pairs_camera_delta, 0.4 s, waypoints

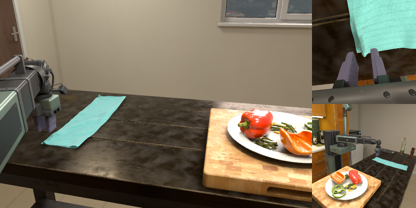R -355 73 877, 2 93 38, 98 6 -21, 26. Base. Camera 453, -1 -93 -38

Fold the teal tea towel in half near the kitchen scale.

position x=+0 y=-30 z=-12 | base forward=+0 left=+0 turn_left=+0.0
